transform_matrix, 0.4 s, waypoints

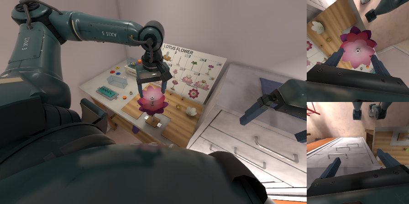R 356 -139 301, 0 0 -100, -20 98 0, 110. L 353 221 235, 0 1 -100, -75 67 1, 84. Base. Head 34 49. Camera 94 43 536, 55 36 -76, 55 -83 0
right matrix: -0.980 -0.200 0.004 0.356 -0.200 0.980 0.002 -0.139 -0.004 0.001 -1.000 0.301; gripper: 0.110
left matrix: -0.665 -0.747 -0.003 0.353 -0.747 0.665 0.009 0.221 -0.005 0.008 -1.000 0.235; gripper: 0.084
base: 0.000 0.000 0.000
head: 0.587 0.857

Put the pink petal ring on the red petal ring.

right matrix: -0.981 -0.196 0.000 0.356 -0.196 0.981 -0.001 -0.138 0.000 -0.001 -1.000 0.301
left matrix: -0.667 -0.745 -0.005 0.353 -0.745 0.667 0.007 0.221 -0.002 0.009 -1.000 0.228; gripper: 0.074
